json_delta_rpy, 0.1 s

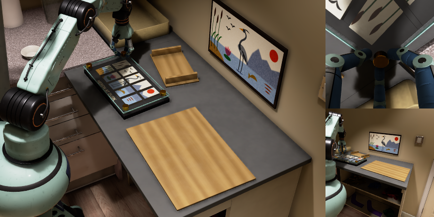R 448 468 53, 0 0 -100, -39 92 0, 28, tips 0 -23 147, 19 11 147, -19 11 147. Base. Camera -19 -1202 1171, 28 71 -64, 93 -36 0

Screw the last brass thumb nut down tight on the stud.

{"arm": {"rotation": {"roll": -0.1, "pitch": 0.0, "yaw": 12.1}}}
